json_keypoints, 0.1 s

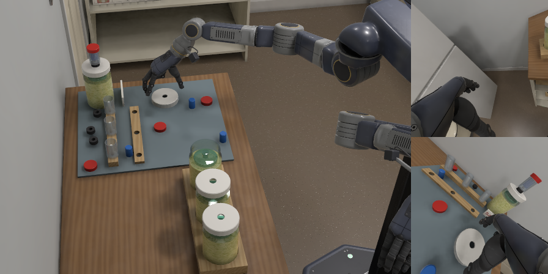R 408 -732 920, 0 0 -100, 95 -30 0, 96, tips 15 -12 123, 24 106 124, 6 107 126, -10 40 66, -21 39 59. L 356 237 1084, 0 0 -100, -94 -34 0, 96, tips 15 12 123, 21 -106 124, 4 -106 125, -13 -107 122, -28 -104 102. Base. Camera 1147 697 2158, -39 -62 -67, -84 54 0
{"right": {"points": [407.9, -732.0, 1039.6, 352.3, -714.3, 919.8, 463.0, -748.9, 919.5], "thumb": [15.3, -12.0, 122.9], "index": [23.8, 106.1, 124.2], "middle": [6.2, 106.6, 125.6], "ring": [-9.8, 40.5, 65.7], "little": [-21.3, 38.6, 59.4]}, "left": {"points": [356.2, 236.6, 1203.7, 301.0, 217.0, 1084.0, 410.1, 256.4, 1083.5], "thumb": [15.1, 12.0, 123.1], "index": [21.1, -105.7, 124.2], "middle": [4.0, -106.2, 125.3], "ring": [-12.5, -106.9, 121.5], "little": [-28.1, -104.4, 102.2]}, "base": [0.0, 0.0, 0.000]}

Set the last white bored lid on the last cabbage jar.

{"right": {"points": [407.3, -733.3, 1035.1, 351.7, -716.1, 915.2, 462.2, -750.9, 915.0], "thumb": [14.9, -12.1, 122.8], "index": [24.0, 105.9, 124.3], "ring": [-9.9, 40.8, 65.0], "little": [-20.9, 38.7, 59.3]}, "left": {"points": [355.9, 237.0, 1203.6, 300.7, 217.5, 1083.9, 409.8, 256.9, 1083.4]}, "base": [0.0, -0.1, 0.000]}
